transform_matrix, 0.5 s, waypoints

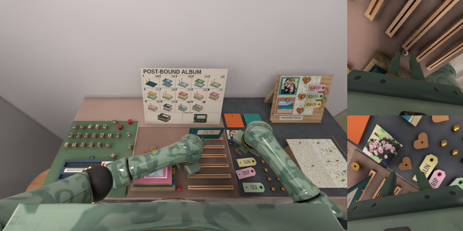R 367 -313 846, 17 -15 -97, -68 -73 0, 44. L 293 -53 821, 0 1 -100, -87 -50 -1, 22. Base. Head 0 54. Camera 107 0 1472, 58 0 -81, 0 -100 0
right matrix: 0.714 -0.680 0.166 0.367 -0.662 -0.733 -0.155 -0.313 0.227 0.000 -0.974 0.846; gripper: 0.044
left matrix: 0.501 -0.866 0.000 0.293 -0.866 -0.501 0.011 -0.053 -0.009 -0.006 -1.000 0.821; gripper: 0.022
base: 0.000 0.000 0.000
head: 0.000 0.948

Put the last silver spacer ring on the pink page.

right matrix: 0.714 -0.680 0.167 0.367 -0.662 -0.733 -0.155 -0.312 0.227 0.000 -0.974 0.846
left matrix: 0.500 -0.866 0.001 0.292 -0.866 -0.500 0.011 -0.051 -0.009 -0.006 -1.000 0.799
head: 0.002 0.947
